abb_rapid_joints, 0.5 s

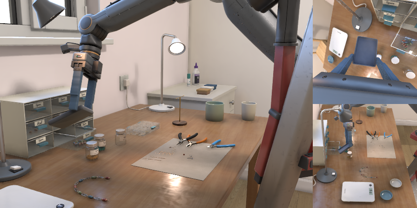R joints -56 34 79 25 69 -13, 367 618 175, -33 22 -92, 80 -46 -39, 89. Torso joints 501. Camera -619 681 385, 94 -30 -20, -30 -95 0
MoveAbsJ [-56.1,34.4,78.7,24.7,68.9,-13.1], vmax, fine, tool0;
g_MoveTo 89.3;
Set_torso [500.6];

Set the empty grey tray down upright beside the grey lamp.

MoveAbsJ [-61.9,27.7,93.0,20.6,47.5,-25.3], vmax, fine, tool0;
g_MoveTo 85.4;
